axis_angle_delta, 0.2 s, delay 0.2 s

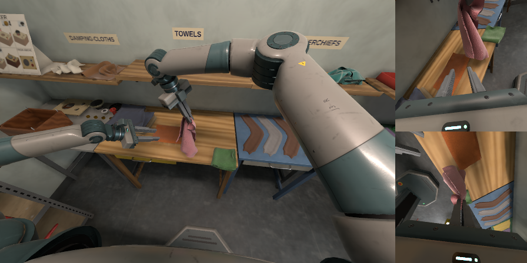R 583 91 1074, 4 -35 -94, 79 -56 24, 4. L 559 274 967, 55 -55 -63, -82 -52 -25, 39. Base. Camera 134 11 1487, 67 6 -74, 10 -100 0

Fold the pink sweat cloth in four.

right position: -0.4 1.8 -0.8; rotation: 0.76 -0.02 -0.65 0.2; gripper: 0.1
left position: 0.0 0.0 0.0
base: 0.0 0.0 0.0
